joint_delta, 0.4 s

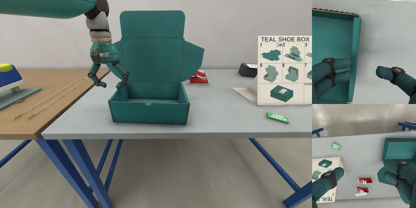R joints 102 78 -56 107 105 -104 -33, 434 -252 1185, 21 0 -98, 0 100 0, 66, tips 0 -42 142, 12 41 143, -12 41 143. L joints 81 34 -61 55 76 -90 -55, 599 165 884, -1 0 -100, -1 100 0, 37, tips 0 27 130, 12 -28 132, -12 -28 132. Torso joints 480. Base. Head 0 32. Camera 199 0 1057, 85 0 -52, 0 -100 0

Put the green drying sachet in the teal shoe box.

R498500499500499501499501t500501500i500500500m500500500 L495633549743528427609529t500515512i500487510m500486510 B500500500
